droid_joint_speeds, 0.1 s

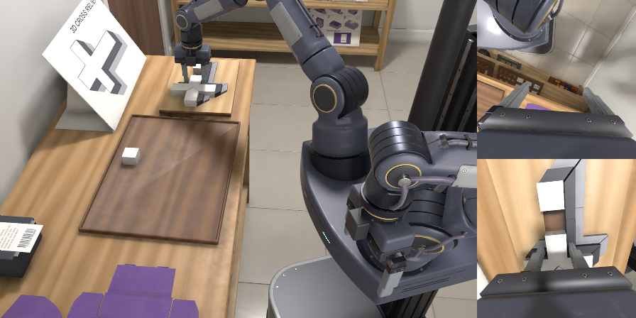R joints 60 39 7 68 -19 58 -117, 345 -660 47, 0 0 -100, -94 35 0, 48. L joints -34 -26 -17 120 -27 92 20, 230 278 296, 0 0 -100, 0 100 0, 110. Torso joints 463. Base. Camera 534 646 930, -18 -70 -69, -97 26 -1

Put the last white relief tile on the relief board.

[-0.02, -0.08, 0.01, 0.00, 0.01, 0.08, 0.00, 0.56, 0.00, 0.00, 0.00, 0.00, 0.00, 0.00, 0.00, 0.00, 0.001, 0.000, 0.000, 0.00]
